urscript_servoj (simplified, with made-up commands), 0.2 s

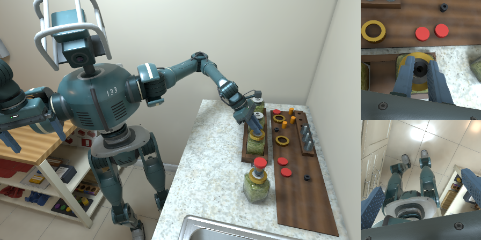R joints 144 41 -103 110 -44 99 -112, 321 -147 396, 0 0 -100, 0 -100 0, 110. L joints 96 126 -100 127 -126 61 52, 286 592 155, 48 43 -77, 67 -74 0, 19. Torso joints 485. Base. Camera 855 146 761, -77 16 -61, 29 95 -11
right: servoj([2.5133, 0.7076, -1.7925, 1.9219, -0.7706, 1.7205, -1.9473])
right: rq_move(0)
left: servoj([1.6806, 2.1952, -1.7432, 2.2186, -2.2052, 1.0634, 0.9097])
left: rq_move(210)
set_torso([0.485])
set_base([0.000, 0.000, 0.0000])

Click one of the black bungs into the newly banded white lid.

right: servoj([2.5128, 0.7056, -1.7926, 1.9204, -0.7707, 1.7203, -1.9473])
left: servoj([1.6792, 2.1948, -1.7528, 2.2164, -2.2116, 1.0569, 0.9137])
left: rq_move(231)
set_base([0.000, 0.000, 0.0004])
